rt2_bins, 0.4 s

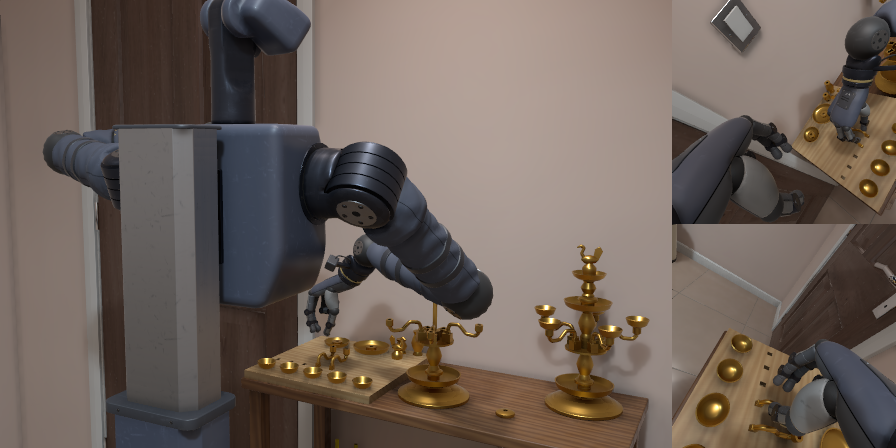R 479 69 112, -6 7 -100, 25 97 6, 19, tips 15 30 124, 24 64 126, 6 64 126, -10 40 66, -21 39 60. L 460 220 343, 0 0 -100, -86 50 0, 47, tips 15 -16 124, 24 -78 126, 7 -77 125, -10 -40 66, -22 -39 59. Base. Camera -876 -654 529, 89 45 -12, 45 -89 0

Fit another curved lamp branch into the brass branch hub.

0 143 137 103 127 129 159 204 128 128 128 128 128 128 128 128 128 128 128 128 128 128 128 128 128 128 128 128 128 130 128 128 128 128 128 128 128 128 128 128 128 128 128 128 128 128 128 128
